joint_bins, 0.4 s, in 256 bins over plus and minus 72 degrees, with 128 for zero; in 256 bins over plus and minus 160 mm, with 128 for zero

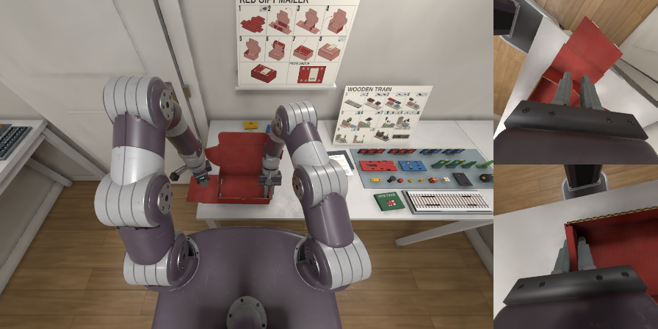R joints -13 62 5 99 9 42 5, 344 -97 25, -47 0 -88, 1 100 0, 14. L joints -1 28 20 119 1 14 -64, 371 181 115, 0 -1 -100, 90 43 -1, 22. Torso joints 747. Base. Head 0 57. Camera 9 1 809, 54 0 -84, 0 -100 0

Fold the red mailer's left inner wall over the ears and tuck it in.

128 128 128 128 128 128 128 31 148 130 132 128 126 121 165 23 128 128 128 128 128 128
